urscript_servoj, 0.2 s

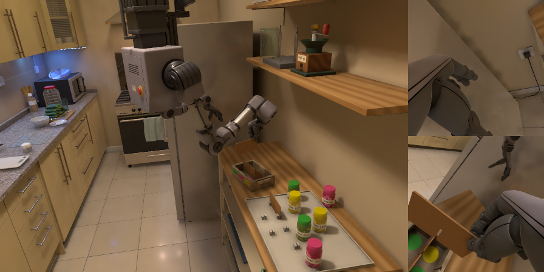R joints 15 -4 107 37 -107 -69, 474 -137 1088, 10 5 -99, 11 99 6, 0, tips 15 42 123, 21 54 125, 5 53 125, -12 43 56, -28 40 50. L joints 21 19 73 22 -58 -7, 594 425 1006, 0 0 -100, -100 0 0, 96, tips 15 12 123, 26 -105 124, 5 -106 125, -16 -106 122, -40 -102 103. Torso joints 675. Base. Camera -477 -1195 1699, 48 79 -38, 84 -54 -6
servoj([0.2616, -0.0660, 1.8679, 0.6533, -1.8656, -1.1956]) # right
rq_move(255) # right
set_thumb([0.015, 0.042, 0.123]) # right
set_index([0.021, 0.054, 0.125]) # right
set_middle([0.005, 0.053, 0.125]) # right
set_ring([-0.012, 0.043, 0.056]) # right
set_little([-0.028, 0.040, 0.050]) # right
servoj([0.3729, 0.3387, 1.2692, 0.3856, -1.0160, -0.1164]) # left
rq_move(0) # left
set_thumb([0.015, 0.012, 0.123]) # left
set_index([0.026, -0.105, 0.124]) # left
set_middle([0.005, -0.106, 0.125]) # left
set_ring([-0.016, -0.106, 0.122]) # left
set_little([-0.040, -0.102, 0.103]) # left
set_torso([0.675])
set_base([0.000, 0.000, 0.0000])

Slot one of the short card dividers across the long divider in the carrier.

servoj([0.2568, -0.0685, 1.8722, 0.6507, -1.8670, -1.1959]) # right
set_thumb([0.022, 0.079, 0.101]) # right
set_index([0.019, 0.032, 0.114]) # right
set_middle([0.005, 0.033, 0.112]) # right
set_little([-0.027, 0.040, 0.051]) # right
servoj([0.3666, 0.3416, 1.2751, 0.3880, -1.0166, -0.1150]) # left
set_base([0.021, -0.004, -0.0078])
